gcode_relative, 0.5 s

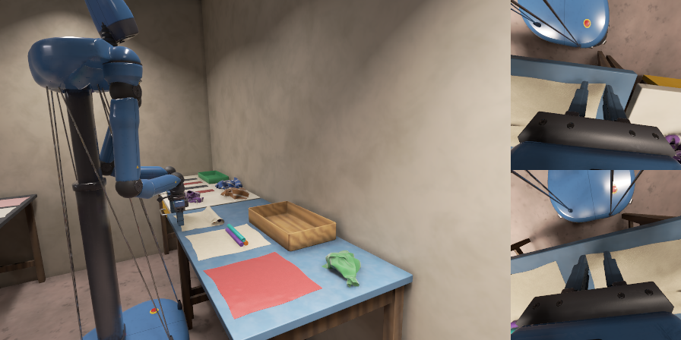R 258 -4 43, 1 0 -100, -1 100 0, 30. L 246 232 43, 1 0 -100, -1 100 0, 30. Base. Camera 120 -1452 541, 36 92 -17, 93 -37 -4

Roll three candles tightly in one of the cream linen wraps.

T1 G91 G1 X-2.5 Y-1.2 Z-0.7 A0.0 B0.2 C0.0 S29.8
T2 G91 G1 X-2.0 Y-1.0 Z-0.5 A-0.1 B0.2 C-0.2 S29.6
